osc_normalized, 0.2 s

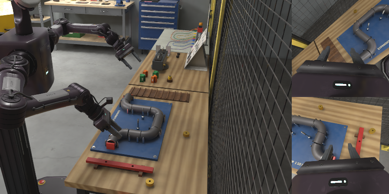R 474 -235 122, 67 4 -74, 6 -100 1, 50. L 556 333 238, 66 -39 -64, -73 -54 -42, 67. Base. Camera 523 -1260 818, 6 89 -45, 100 -5 2

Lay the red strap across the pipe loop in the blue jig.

[0.000, -0.223, -0.016, 0.002, -0.036, -0.212, 0.10, 0.000, 0.000, 0.000, 0.000, 0.000, 0.000, -0.22, 0.000, 0.000, 0.000]
